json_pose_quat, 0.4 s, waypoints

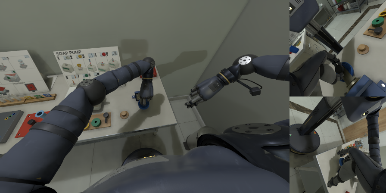R 311 -341 1004, 32 14 -94, -41 91 -1, 96, tips 15 -8 124, 24 102 125, 6 102 126, -10 40 66, -22 39 60. L 438 -104 901, -1 0 -100, 93 -37 -1, 24, tips 16 -26 124, 24 -65 126, 7 -65 125, -10 -43 56, -22 -41 51. Base. Head -16 55. Camera 119 -21 1416, 55 -16 -82, -27 -96 0
{"right": {"position": [0.311, -0.341, 1.004], "rotation": [0.172, -0.205, 0.963, 0.034], "gripper": 0.096, "thumb": [0.015, -0.008, 0.124], "index": [0.024, 0.102, 0.125], "middle": [0.006, 0.102, 0.126], "ring": [-0.010, 0.040, 0.066], "little": [-0.022, 0.039, 0.060]}, "left": {"position": [0.438, -0.104, 0.901], "rotation": [0.002, -0.829, -0.559, 0.006], "gripper": 0.024, "thumb": [0.016, -0.026, 0.124], "index": [0.024, -0.065, 0.126], "middle": [0.007, -0.065, 0.125], "ring": [-0.010, -0.043, 0.056], "little": [-0.022, -0.041, 0.051]}, "base": [0.000, 0.000, 0.000], "head": [-0.276, 0.961]}

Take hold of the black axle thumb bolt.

{"right": {"position": [0.311, -0.340, 1.004], "gripper": 0.095, "thumb": [0.015, -0.009, 0.124], "index": [0.024, 0.101, 0.125], "little": [-0.021, 0.039, 0.060]}, "left": {"position": [0.439, -0.103, 0.902], "rotation": [0.002, -0.859, -0.511, 0.000], "gripper": 0.009, "thumb": [0.016, -0.043, 0.119], "index": [0.023, -0.057, 0.123], "middle": [0.006, -0.057, 0.122], "little": [-0.021, -0.041, 0.052]}, "base": [0.000, 0.000, -0.001]}
